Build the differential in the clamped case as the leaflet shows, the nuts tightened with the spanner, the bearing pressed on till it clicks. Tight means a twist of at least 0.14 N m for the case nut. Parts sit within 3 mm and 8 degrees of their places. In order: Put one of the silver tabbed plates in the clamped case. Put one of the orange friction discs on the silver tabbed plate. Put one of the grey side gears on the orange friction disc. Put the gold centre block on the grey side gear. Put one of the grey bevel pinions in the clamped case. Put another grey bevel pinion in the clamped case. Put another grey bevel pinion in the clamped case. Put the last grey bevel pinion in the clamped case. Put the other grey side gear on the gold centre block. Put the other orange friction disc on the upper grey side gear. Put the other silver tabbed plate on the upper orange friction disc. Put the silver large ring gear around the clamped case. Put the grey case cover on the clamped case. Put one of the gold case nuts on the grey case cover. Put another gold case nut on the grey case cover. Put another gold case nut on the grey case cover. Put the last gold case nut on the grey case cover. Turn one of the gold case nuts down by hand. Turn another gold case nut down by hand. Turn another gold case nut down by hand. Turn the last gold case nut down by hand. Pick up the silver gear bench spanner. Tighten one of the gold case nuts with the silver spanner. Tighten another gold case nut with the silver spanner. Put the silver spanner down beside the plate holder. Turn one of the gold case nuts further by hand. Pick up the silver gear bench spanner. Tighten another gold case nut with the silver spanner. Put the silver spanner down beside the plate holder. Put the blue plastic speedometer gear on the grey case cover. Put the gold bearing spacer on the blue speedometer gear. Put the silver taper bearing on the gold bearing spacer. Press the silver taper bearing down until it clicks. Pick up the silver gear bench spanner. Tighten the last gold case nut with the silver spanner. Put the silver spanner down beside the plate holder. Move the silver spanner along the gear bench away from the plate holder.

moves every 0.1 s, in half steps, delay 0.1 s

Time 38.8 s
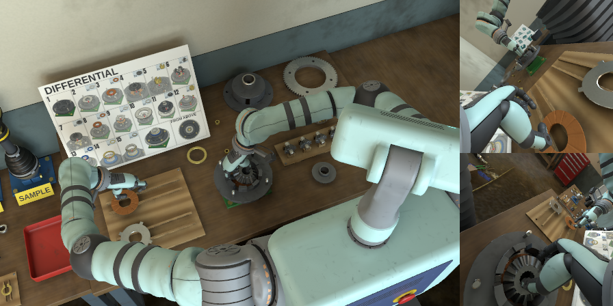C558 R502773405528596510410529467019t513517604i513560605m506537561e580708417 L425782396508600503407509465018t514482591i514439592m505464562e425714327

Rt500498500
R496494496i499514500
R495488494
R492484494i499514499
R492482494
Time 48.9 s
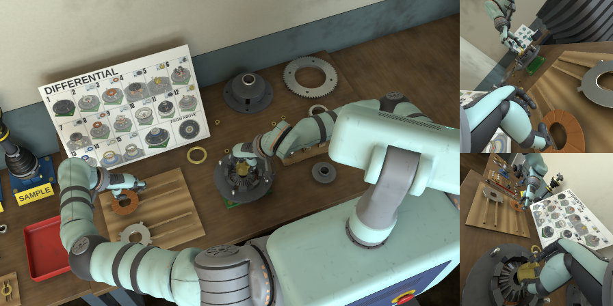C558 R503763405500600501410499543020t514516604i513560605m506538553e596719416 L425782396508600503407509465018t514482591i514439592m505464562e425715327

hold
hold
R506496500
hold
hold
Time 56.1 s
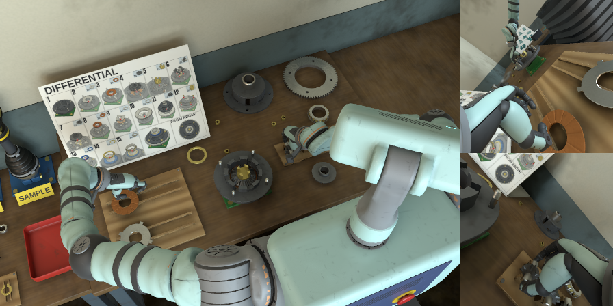C558 R540783432500600500462500593024t513514604i513564605m506537560e623727408 L425782396508600503407509465018t514482591i514439592m505464562e425714327

Rt501515497m500500497
hold
Rm500500497
R503490500
R503480500
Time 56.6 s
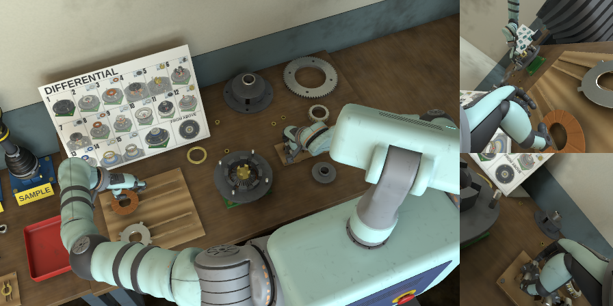C558 R540783432500600500462500593024t513515604i512564605m506537556e623727408 L425782396508600503407509465018t514482591i514439592m505464562e425714327

R501466499m500500498
R500450497
R492438488e493476517
R476430473m500501498e475480520
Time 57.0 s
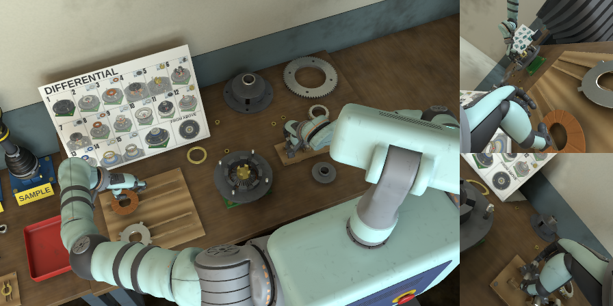C558 R539773432500600500462500593024t513515604i512564605m506537554e623723411 L425782396508600503407509465018t514482591i514439592m505464562e425714327

R460430458e454490517
R449440446500502500500e434502513
R440454439500504500500e422508508
R436468434
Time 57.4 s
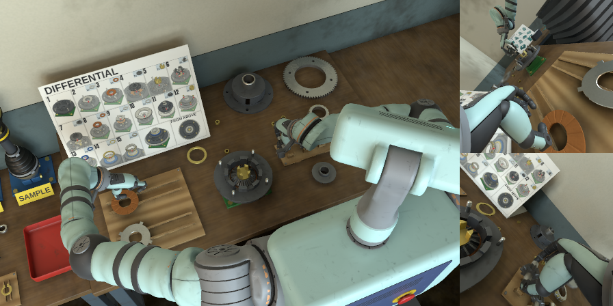C558 R528761421500600500464500593024t513515604i512564605m506538552e610723413 L425782396508600503407509465018t514482591i514439592m505464562e425715327

R433478431501502499500
R434488430500504500500
R434494430
R437496433500502500500
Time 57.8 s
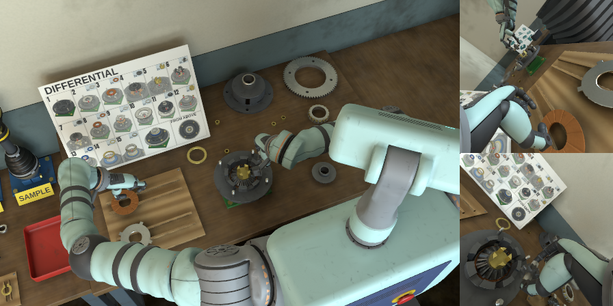C558 R513758406501600500466500594024t513515604i512564605m506538552e590727410 L425782396508600503407509465018t514482591i514439592m505464562e425714327

R452504449
R475516472
R495516488
R503508497
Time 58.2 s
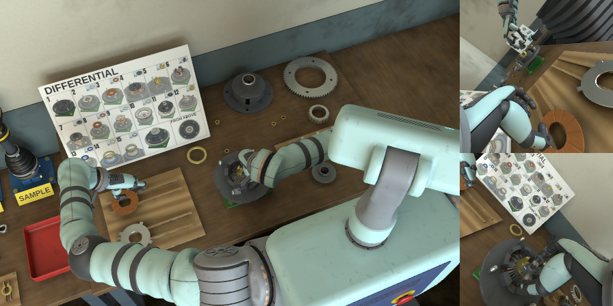C558 R506761399501600500466500594024t513515604i512564605m506538552e581729406 L425782396508600503407509465018t514482591i514439592m505464562e425714327

hold
R503496497
hold
hold
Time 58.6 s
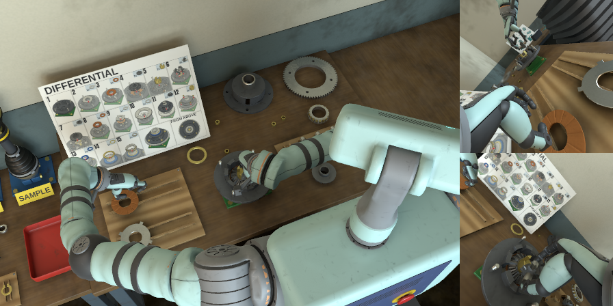C558 R506762399501600500466500594024t513515604i512564605m506538552e581730405 L425782396508600503407509465018t514482591i514439592m505464562e425714327

hold
hold
hold
R503508500
R504522499
